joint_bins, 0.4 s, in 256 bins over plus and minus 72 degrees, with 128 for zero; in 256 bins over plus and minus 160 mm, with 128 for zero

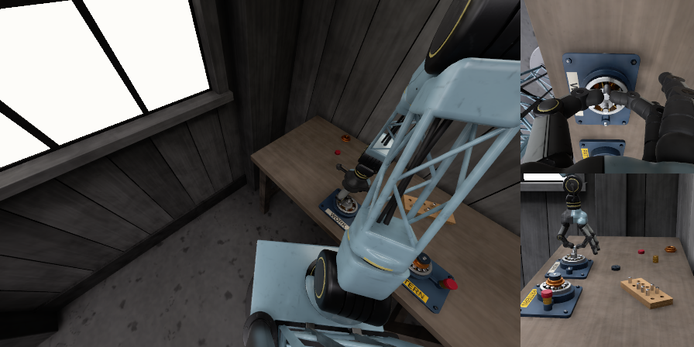R joints 9 22 -15 138 16 21 10, 453 -162 944, 0 0 -100, 68 -74 0, 7, tips 0 -17 157, 30 95 176, 0 13 160, -30 94 177. Torso joints 547. Base. Camera 12 210 1689, 58 5 -81, 9 -100 0

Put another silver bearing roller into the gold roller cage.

130 131 131 128 130 124 126 0 128 128 128 128 128 128 128 128 128 128 128 128 128 128 128 128
